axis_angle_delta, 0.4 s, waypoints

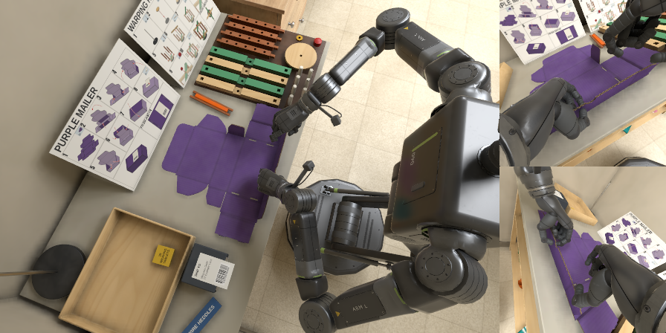R 413 -103 95, 13 20 -97, 68 70 23, 28, tips 16 17 107, 16 77 107, 6 43 74, -10 40 66, -21 39 59. L 409 24 38, -1 -35 -94, -99 15 -4, 0, tips 18 -37 105, 19 -52 107, 7 -43 72, -10 -41 64, -21 -40 58. Base. Camera 400 316 999, 9 -30 -95, -95 -30 0

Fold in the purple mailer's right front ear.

right position: 0.0 0.0 0.0; thumb: 0.0 0.0 0.0; index: 0.0 0.0 0.0; middle: 0.0 0.0 0.0; ring: 0.0 0.0 0.0; little: 0.0 0.0 0.0
left position: 0.4 0.1 0.0; rotation: 0.13 0.99 0.00 5.9; thumb: 0.3 -1.8 -1.2; index: 0.4 1.7 -1.4; middle: 0.0 0.0 -0.4; ring: 0.0 0.0 -0.3; little: 0.0 0.0 -0.3
base: 0.0 0.0 0.0
